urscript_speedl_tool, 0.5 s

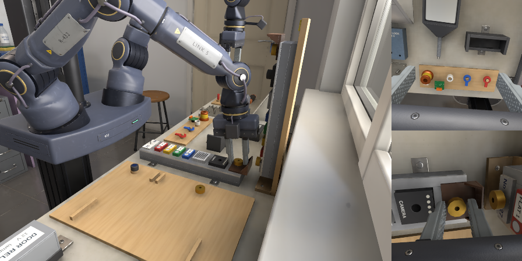R 124 338 589, 14 99 -7, 92 -15 -37, 29. L 126 146 876, 0 100 0, -43 0 -90, 110. Base. Camera 1149, 1 40 92, 100 -3 0

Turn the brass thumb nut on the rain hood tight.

speedl(in_tool([0.000, 0.001, 0.000, -0.01, 0.00, -0.49]), a=5) # right
rq_move(215) # right
speedl(in_tool([0.000, 0.000, 0.000, 0.00, 0.00, 0.00]), a=5) # left
rq_move(0) # left
set_base([0.000, 0.000, 0.000])
